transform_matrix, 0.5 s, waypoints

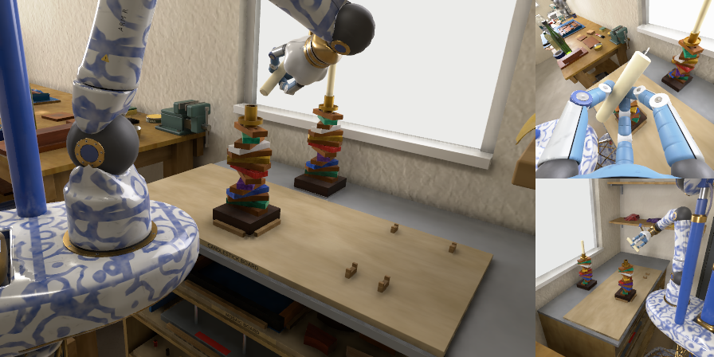R 428 38 386, 13 91 -40, 68 -37 -63, 12, tips 0 -25 152, 7 5 147, -7 4 147. Base. Camera -49 -721 499, 48 80 -36, 87 -49 5
matrix: 0.721 0.681 0.126 0.428 0.194 -0.372 0.908 0.038 0.665 -0.630 -0.401 0.386; gripper: 0.012; thumb: 0.000 -0.025 0.152; index: 0.007 0.005 0.147; middle: -0.007 0.004 0.147
base: 0.000 0.000 0.000

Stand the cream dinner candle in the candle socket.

matrix: 0.078 0.983 0.166 0.412 0.040 -0.170 0.985 0.109 0.996 -0.070 -0.053 0.391; gripper: 0.000; thumb: 0.000 -0.008 0.147; index: -0.001 -0.009 0.140; middle: -0.001 -0.008 0.141
